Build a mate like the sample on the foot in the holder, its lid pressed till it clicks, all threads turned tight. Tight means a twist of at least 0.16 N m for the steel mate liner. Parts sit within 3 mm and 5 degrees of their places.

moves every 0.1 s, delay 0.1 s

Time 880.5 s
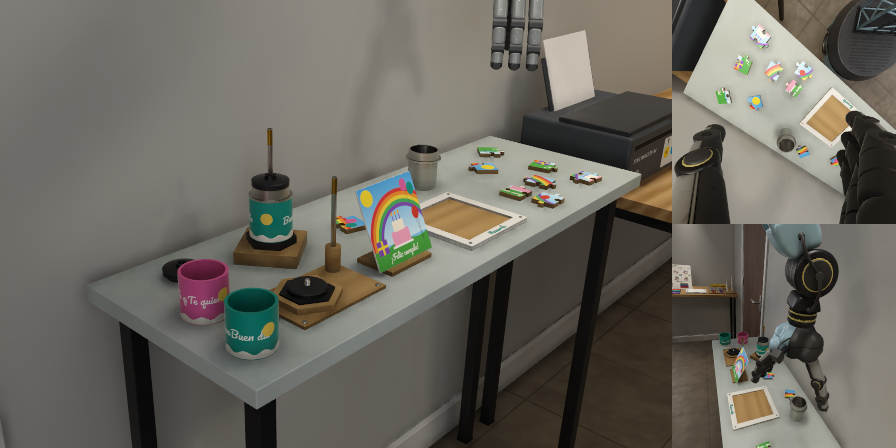C523 R581568613500600501485501401152t500408676i530590678m500590678r470590678e620411548

hold
R496501493t500503500i500497500m500497500r500497500
R489502483t500507500i500493500m500493500r500493500
R479504469t500510500i500490500m500490500r500490500
R472505457t500510499i500490499m500490499r500490499
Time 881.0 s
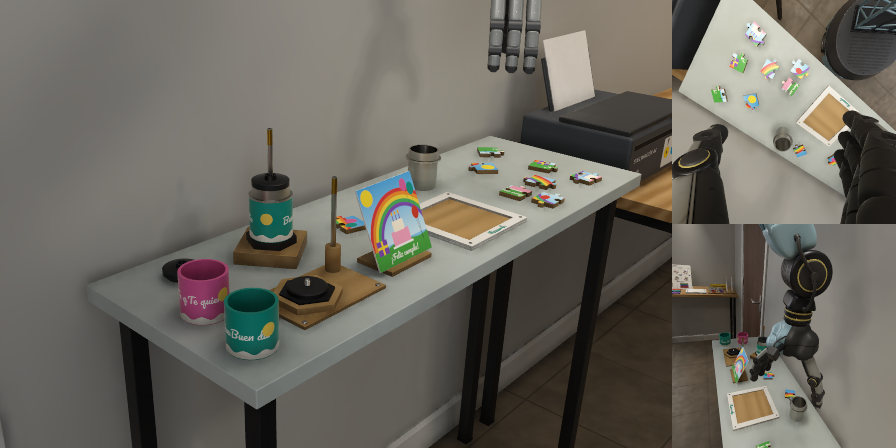C523 R578569608500600501485501401148t500413677i530584679m500584679r470584679e619410548

R466507448t500509499i500490499m500490499r500490499
R464508445499500500500t500508500i500490500m500490500r500490500
R463508444t500507500i500490500m500490500r500490500
R463508444t500507500i500489500m500489500r500489500
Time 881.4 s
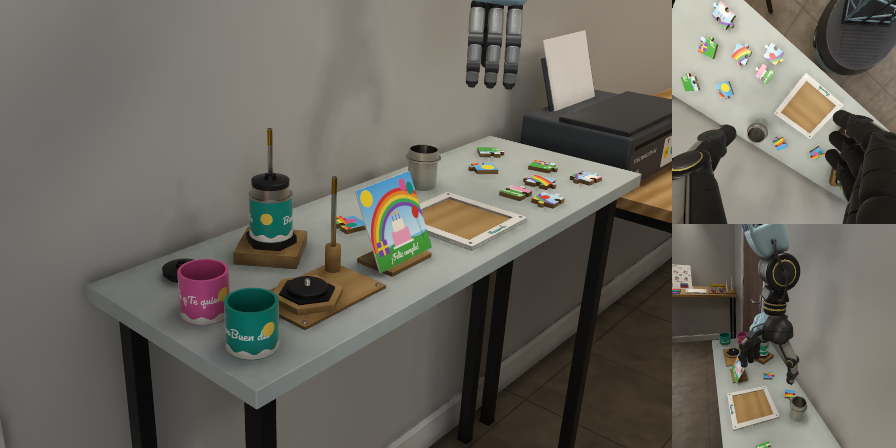C523 R565572587500600500485500401124t500424676i530571678m500571678r470571678e607405542

R462508443t500507500i500489500m500489500r500489500
R463508443t500508499i500489500m500489500r500489500
R463508443t500508499i500495500m500495500r500495500
R463508444499500500500t500509500i500495500m500495500r500495500
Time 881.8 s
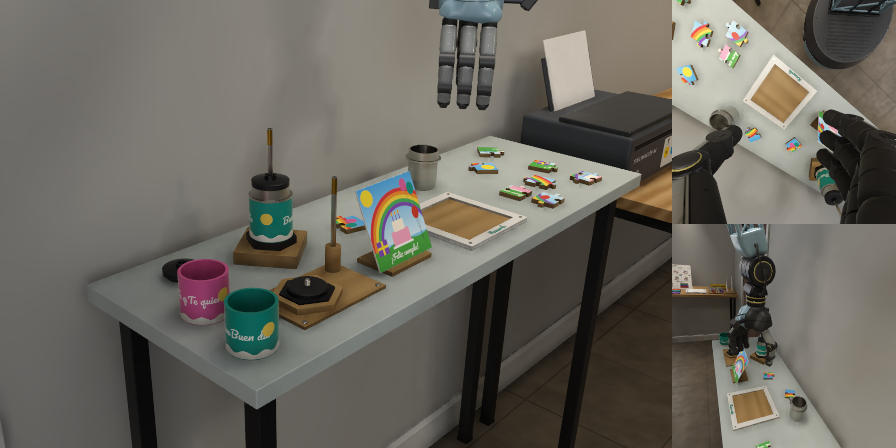C523 R550576563500600500485500401103t500432676i530558678m500558678r470558678e591402534

R463508444t500509500i500496500m500496500r500496500
R463508444t500499500i500499500m500499500r500499500
R463508444499500500500t500506500i500495500m500495500r500495500
R463508443t500501500i500499500m500499500r500499500
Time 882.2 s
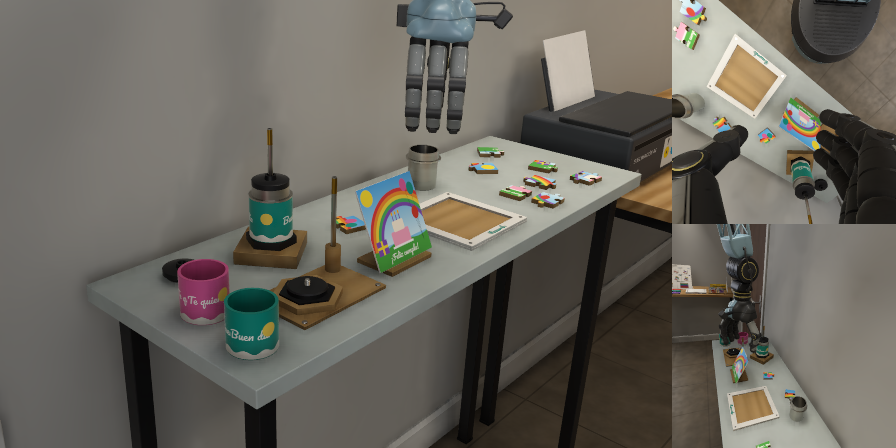C523 R535579540499600499485499401094t500438676i530555678m500555678r470555678e573401523

R463508444t500504500i500499500m500499500r500499500e457504466
R463508444499499500500t500504500i500498500m500498500r500498500e458505463
R462509444t500513500i500493500m500493500r500493500
R461511445499500500500t500501500i500501500m500501500r500501500
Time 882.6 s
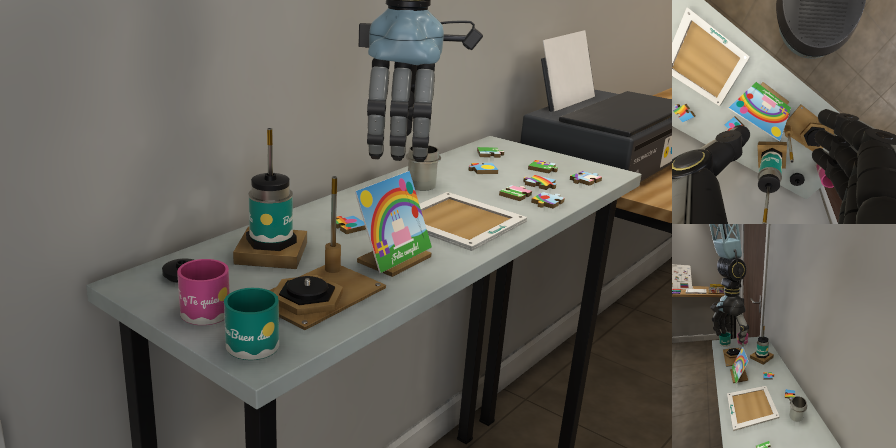C523 R520582517499600498486498401087t500442676i530552678m500552678r470552678e555402509

R460514447t500503500i500501500m500501500r500501500
R458516449t500497500i500504500m500504500r500504500
R457520452
R455523455
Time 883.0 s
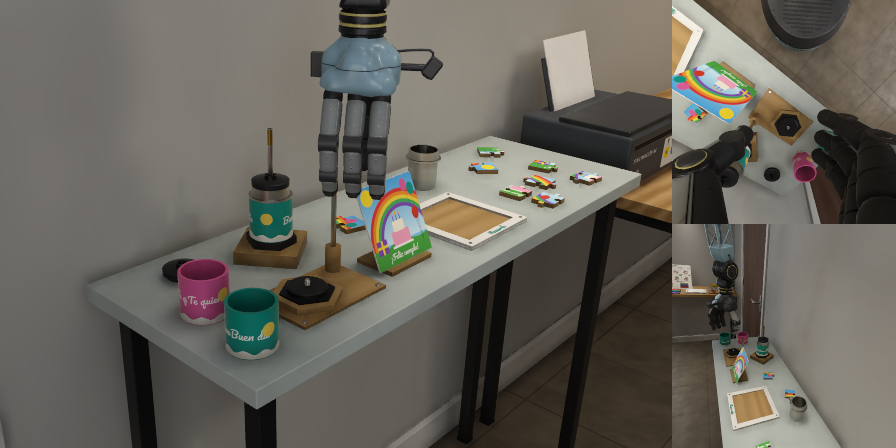C523 R504588495500600498485498401083t500446676i530553678m500553678r470553678e540407493

R454526458499500500500
R453528460
R455528462
R458526464
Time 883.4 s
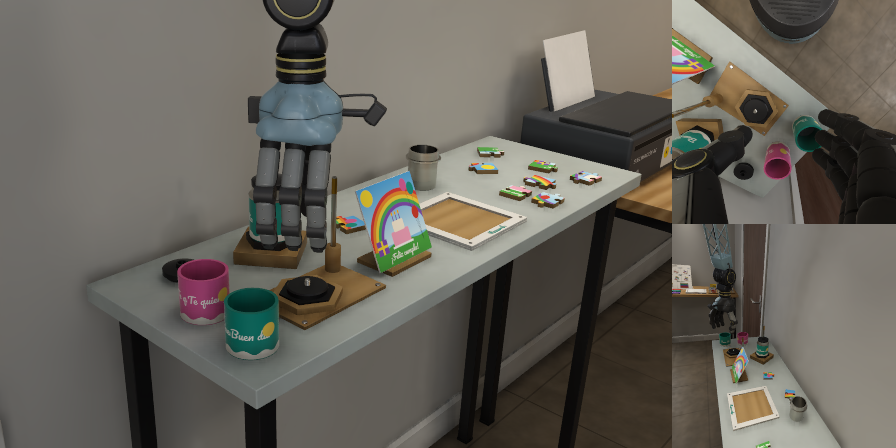C523 R486599477501600497485497401085t500445676i530553678m500553678r470553678e526419480

R466521471
R476515480
R486508489
R495503496499500501500
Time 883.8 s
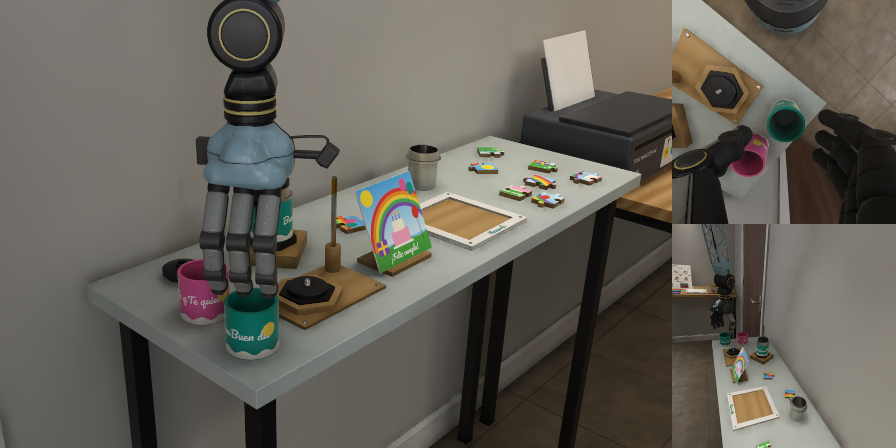C523 R474607467501600497485497401085t500445676i530553678m500553678r470553678e518431470

hold
hold
hold
R500500500
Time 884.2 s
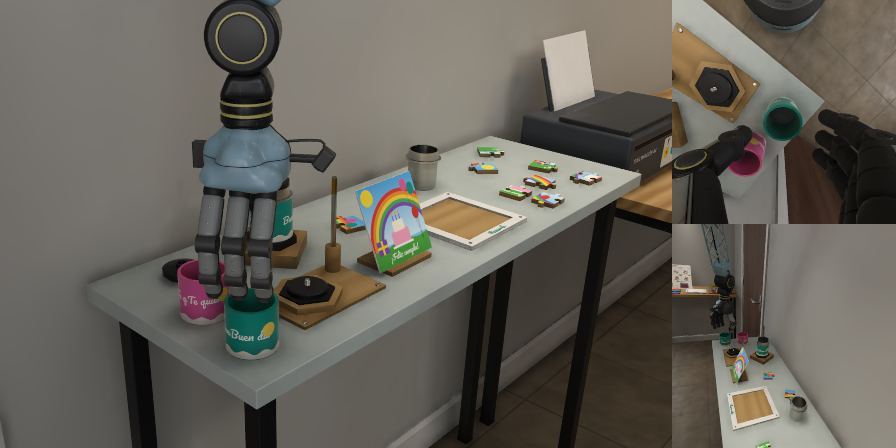C523 R473608466500600496485496401085t500445676i530553678m500553678r470553678e518432470

R500503500
R500512500
R500522500
R499528499
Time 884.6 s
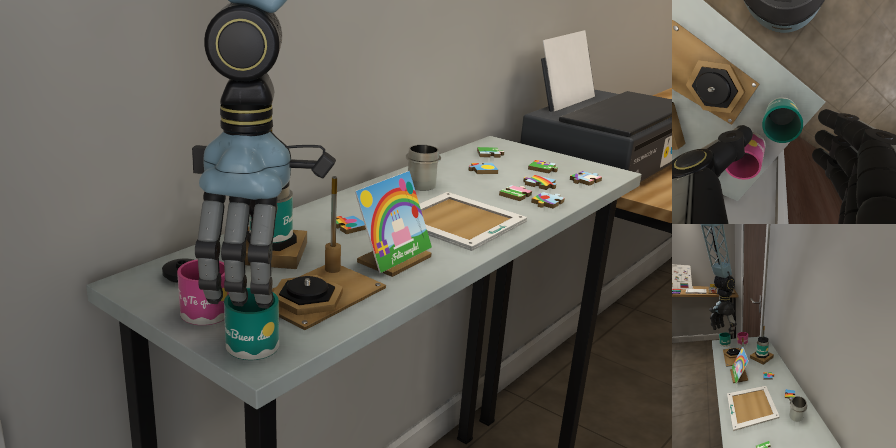C523 R473611465500600496485496401085t500445676i530553678m500553678r470553678e517433471

R499528500t500502500i500498500m500498500r500498500
R500523500t500503500
R501516500t500512499i500494500m500494500r500494500
Rt500502500i500498500m500498500r500498500
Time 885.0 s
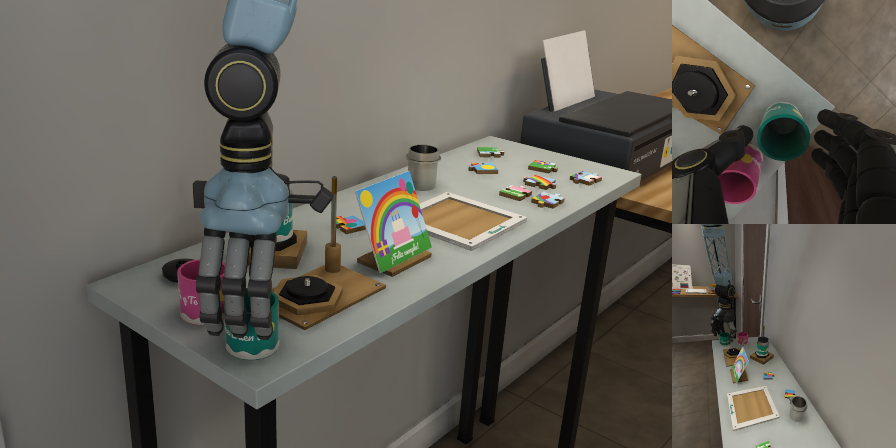C523 R473621465500600496485496401082t500446676i530552678m500552678r470552678e514443471

R500502500t500508499i500495500m500495500r500495500
Rt500496500i500501500m500501500r500501500
Ri500501500m500501500r500501500
Rt500502500i500498500m500498500r500498500
Rt500508500i500494500m500494500r500494500
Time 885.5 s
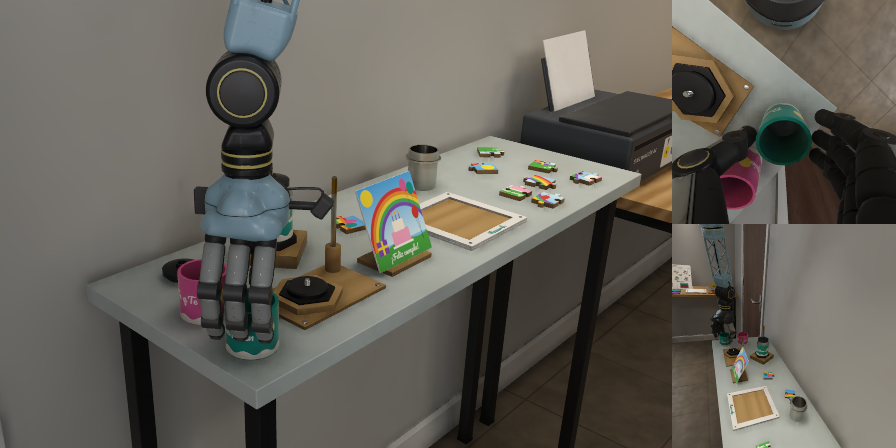C523 R472622465500600496485496401076t500450676i530549678m500549678r470549678e513445471

Rt500511500i500490500m500490500r500490500
Rt500512500i500489500m500489500r500489500
Rt500507500i500488500m500493500r500488500
Rt500498500i500488500m500501500r500488500
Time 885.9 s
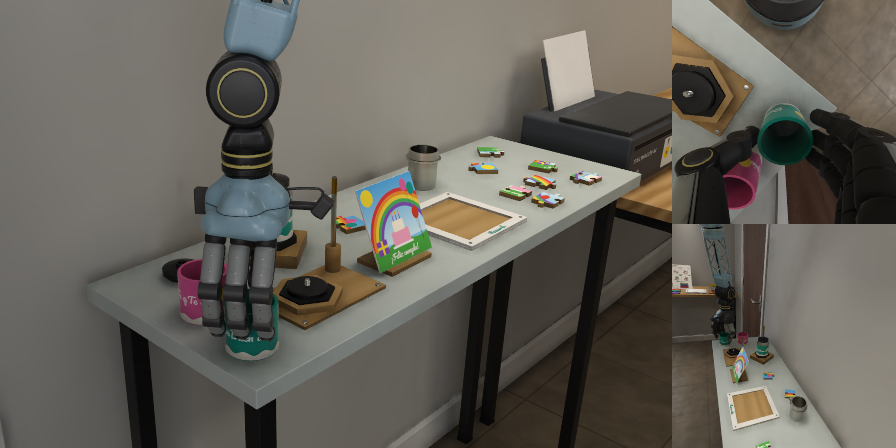C523 R473622465500600496485496401064t500456676i530542678m500544678r470542678e513445471

Ri500488500r500488500
Rt500506499i500501500m500497499r500501500
Rt500513498i500503499m500494499r500503499
Rt500517497i500501499m500493499r500502499
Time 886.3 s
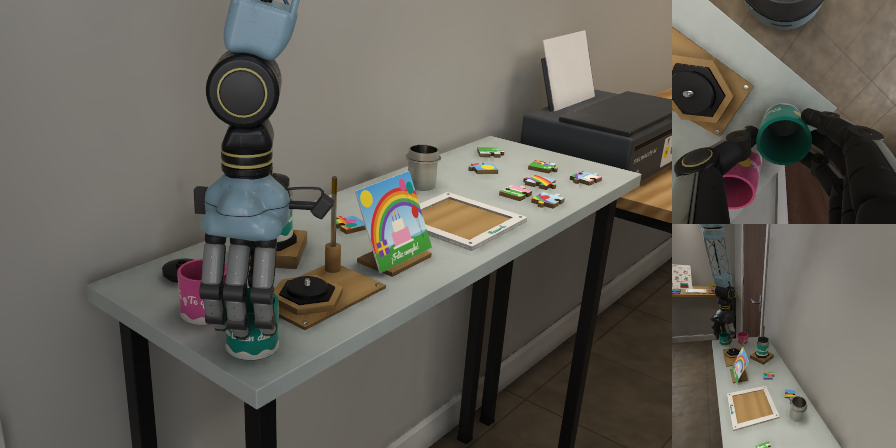C523 R472622465500600496485496401065t500455676i530531679m500544678r470529678e513445471

R500497500t500513498i500497499m500492499r500498499
R501488500t500512498i500494499m500489499r500495499
R502478504m500488499
R505474514e509476506
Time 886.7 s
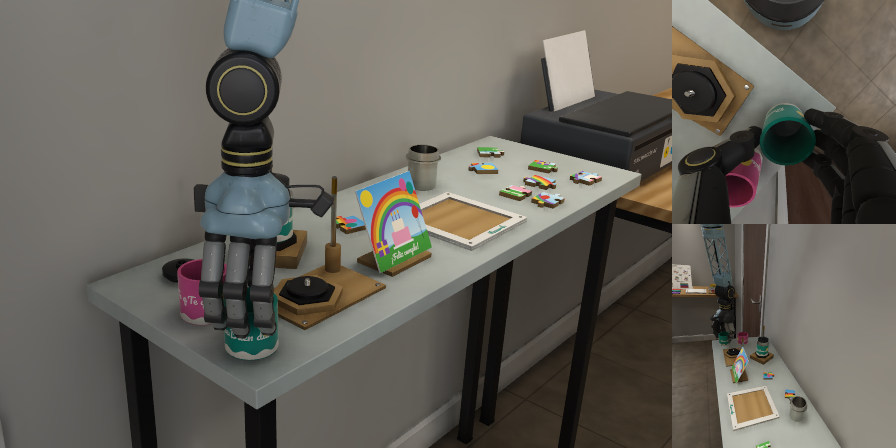C523 R473621465500600496485496401062t500460676i530534678m500545678r470533678e514443471

R510477526e511479515
R514483539e515483528
R518488547500500500500e517488537
R519490550
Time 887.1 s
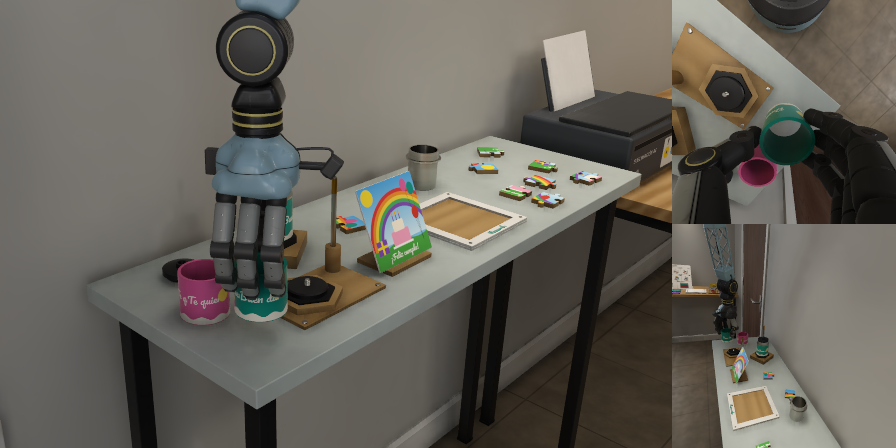C523 R476612475500600496485496401062t500460676i530534678m500545678r470532678e518435477

R518491545
R514493535
R508494524
R504497511
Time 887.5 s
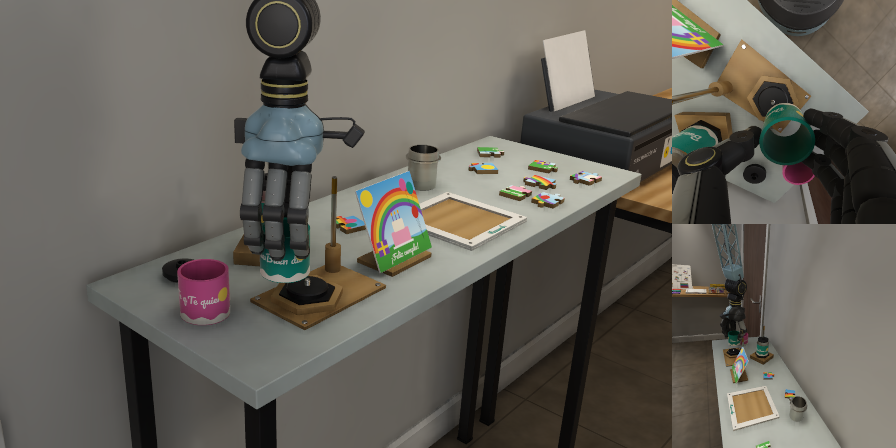C523 R483608493499600496485496401062t500460676i530534678m500545678r470532678e525431491

R501499503
hold
hold
R507504501499500500500
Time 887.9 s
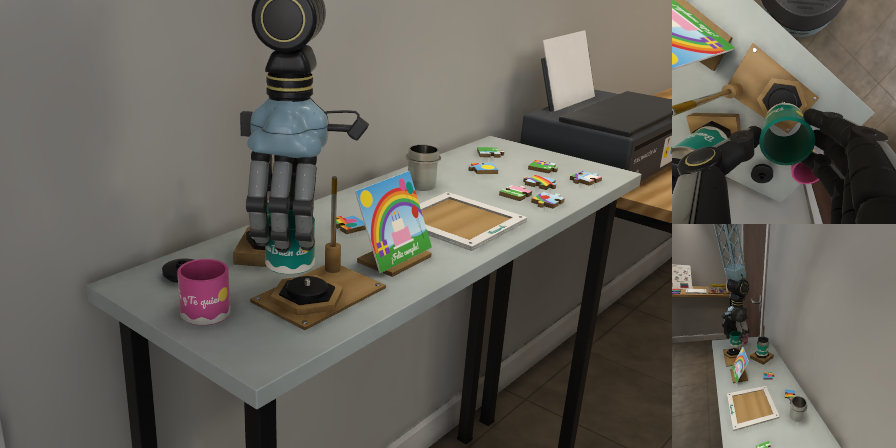C523 R483607496499600496485496401062t500460676i530534678m500545678r470532678e526431493

R514509501
R517515501498500500500
R513517501
R507516501
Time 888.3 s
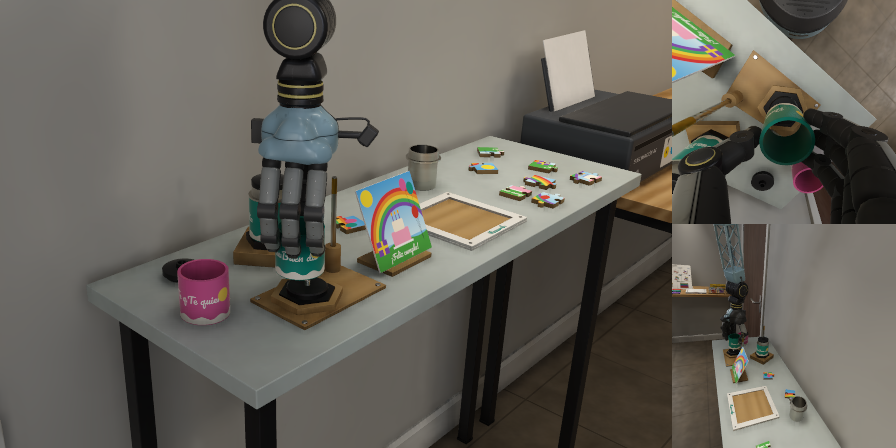C523 R488611496499600495485495401062t500460676i530534678m500545678r470532678e527433496

R503512500
R501510500
R500510500
R500507500
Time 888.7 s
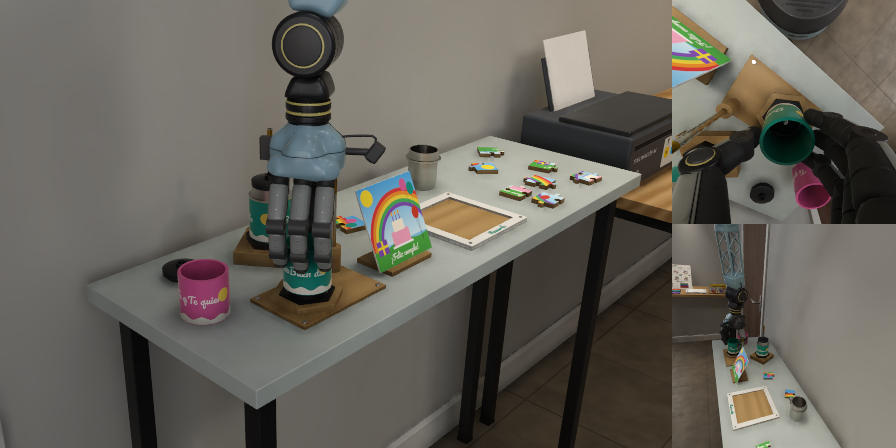C523 R490616497499600494485494401062t500460676i530534678m500545678r470532678e526437498

hold
hold
hold
Rt500509498i500496499m500491499r500498499
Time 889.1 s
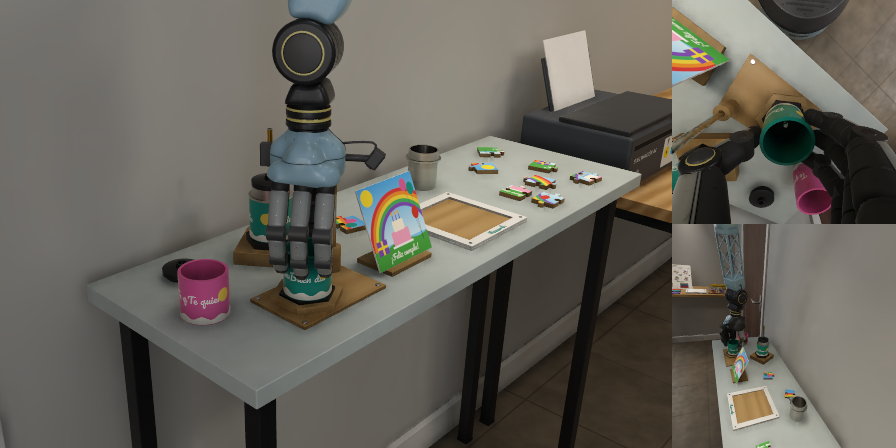C523 R490618497500600494485494401061t500460676i530534678m500545678r470532678e526439498

R500500500t500503500i500499500m500497500r500499500
Rt500499500i500501500m500501500r500501500
hold
R500500500t500499500i500501500m500501500r500501500
Rt500499500i500501500m500501500r500501500
Rt500497500i500503500m500503500r500503500
R500498500t500493500i500510500m500506500r500510500
R500488500t500490500i500514500m500509500r500515500
R500475500t500491500i500512500m500508500r500514500
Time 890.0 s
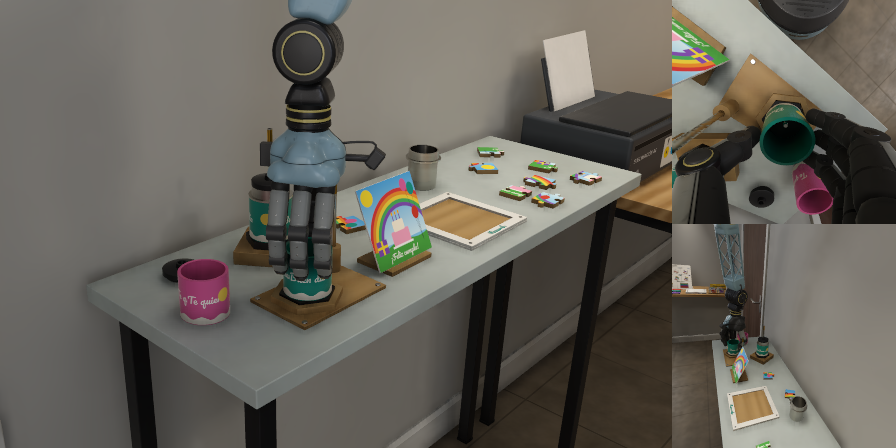C523 R490618497500600494485494401070t500456676i530539678m500549678r470537678e526439498

R500460500m500504500
R501450501t500499500i500501500m500499500r500502500
R503443505m500497500
R506441513m500496500
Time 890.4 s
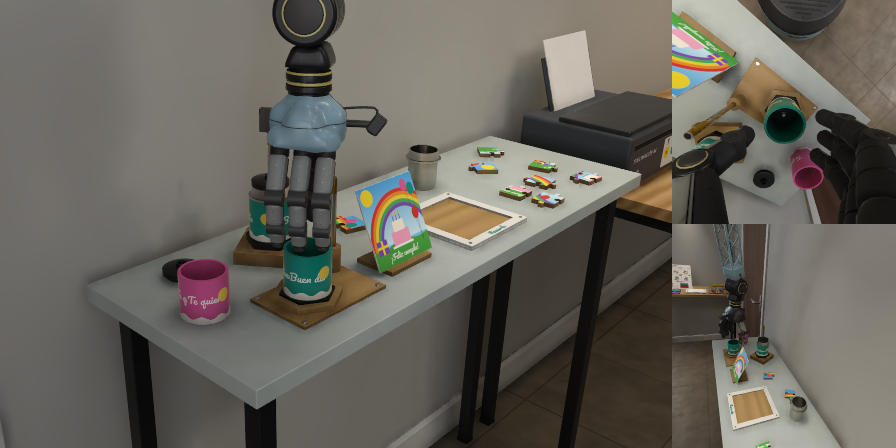C523 R489606497499600494485494401085t500448676i530550678m500556678r470549678e531426497

R513448526m500496500
R519459540e536469520
R525476551m500497500
R526488556500500500500m500497500
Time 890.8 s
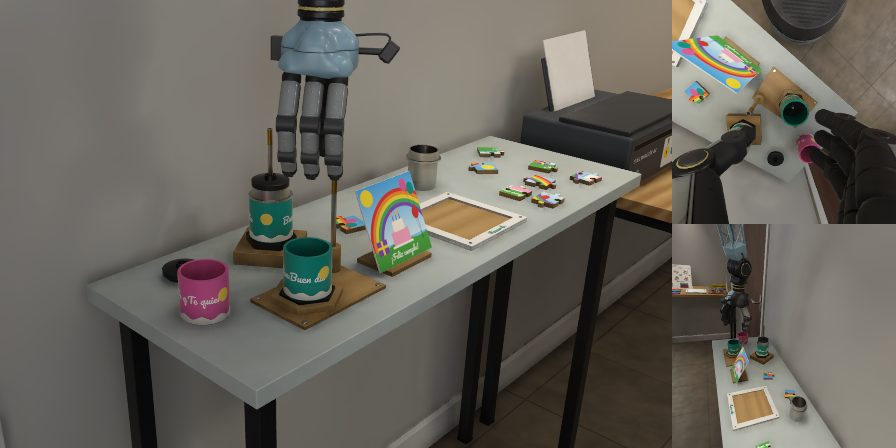C523 R494582506499600495485495401080t500449676i530549678m500552678r470549678e544409502

R528497558
R528499558
R529501558
R528503558
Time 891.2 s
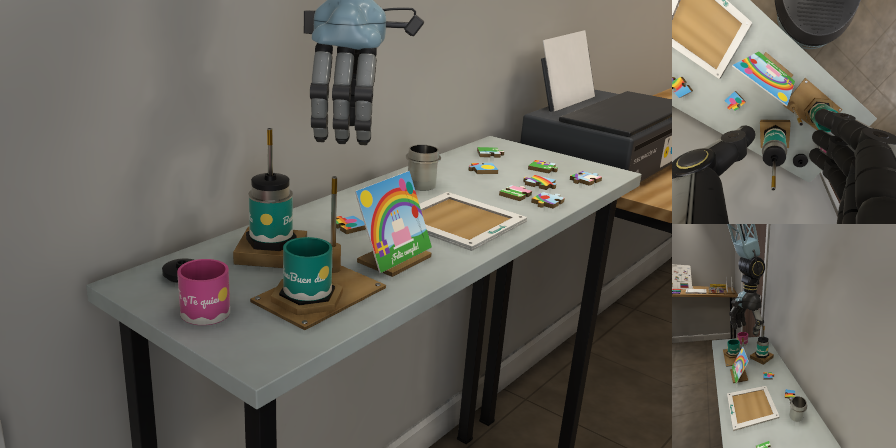C523 R505579530499600495485495401077t500449676i530549678m500549678r470549678e556408516

R528506558
R527509557
R527512557501501500500
R528516555
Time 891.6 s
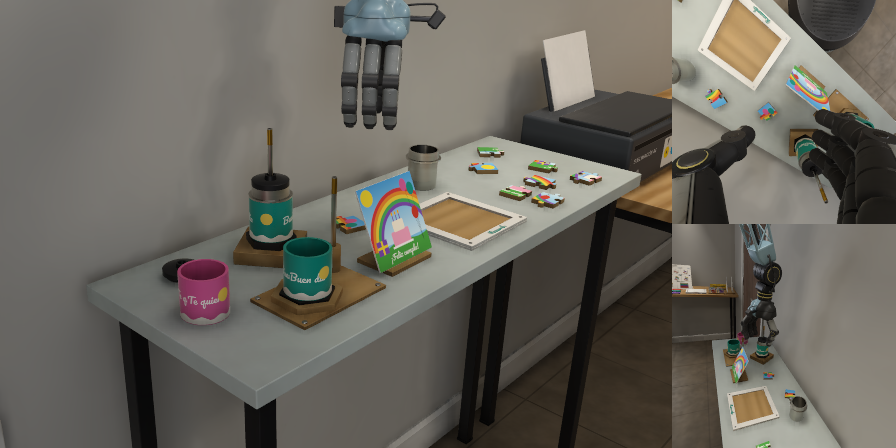C523 R515581554499600494485494401077t500449676i530549678m500549678r470549678e569413530

R527519555
R526522554e519528525
R525523554e518530524
R525524552e520533524
